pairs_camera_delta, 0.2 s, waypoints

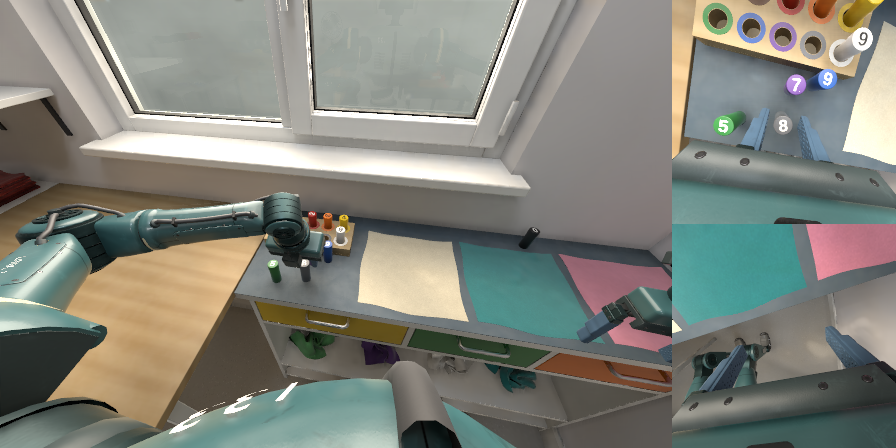R 495 203 407, 0 74 67, 97 17 -19, 110. L -76 88 578, 5 49 87, 98 12 -13, 41. Base. Head 15 42. Camera 1301, 0 -74 -67

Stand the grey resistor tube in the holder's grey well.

R: position x=+0 y=+0 z=+0 | L: position x=+0 y=+15 z=+14
